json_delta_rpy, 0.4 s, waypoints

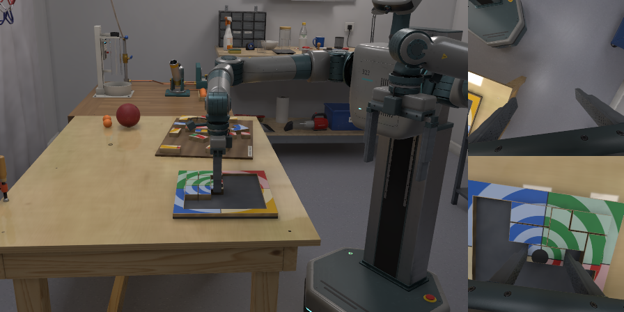R 688 -148 34, 0 0 -100, -54 -84 0, 78. L 603 427 258, 0 0 -100, 0 100 0, 128. Base. Camera 1484 1032 620, -56 -76 -33, -81 58 2

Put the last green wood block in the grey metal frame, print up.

{"right": {"position": {"x": 0.0, "y": -1.0, "z": -0.9}, "rotation": {"roll": 0.0, "pitch": 0.1, "yaw": 0.0}, "grip": 0.73}, "left": {"position": {"x": 0.1, "y": -0.1, "z": 0.0}, "rotation": {"roll": 0.1, "pitch": 0.0, "yaw": 0.0}}}
